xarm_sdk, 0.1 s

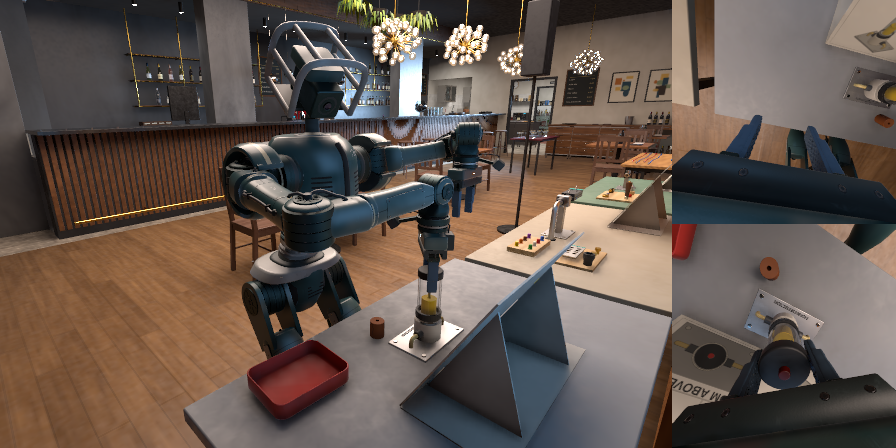R 414 -7 147, 0 1 -100, -63 77 0, 55. L 343 273 242, 1 0 -100, -2 -100 0, 60. Base. Camera 812 -697 512, -68 68 -29, 71 70 -2
right.set_servo_cartesian([414.3, -7.3, 146.5, 179.7, 0.2, -140.7])
right.set_gripper_position(422)
left.set_servo_cartesian([342.8, 272.9, 241.7, 179.8, -0.4, -1.0])
left.set_gripper_position(463)
base.move(0.0, 0.0, 0.0)

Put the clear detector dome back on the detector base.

right.set_servo_cartesian([414.6, -5.3, 145.5, 180.0, 0.6, -166.7])
right.set_gripper_position(352)
left.set_servo_cartesian([343.0, 273.4, 241.4, 179.8, -0.4, -1.0])
base.move(-0.1, 0.1, 0.0)
